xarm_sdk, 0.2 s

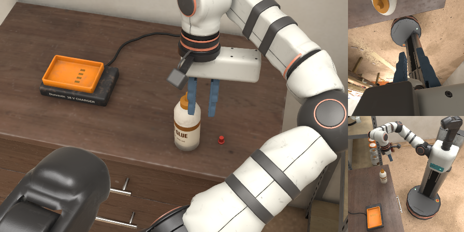R 295 -332 229, -18 16 -97, -62 -78 -1, 24. Camera -160 -23 902, 53 -31 -79, -52 -85 -1
arm.set_servo_cartesian([295.0, -331.9, 228.9, -179.3, 13.9, -38.4])
arm.set_gripper_position(211)

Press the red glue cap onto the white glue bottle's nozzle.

arm.set_servo_cartesian([308.6, -362.9, 205.3, -179.8, 17.5, -46.5])
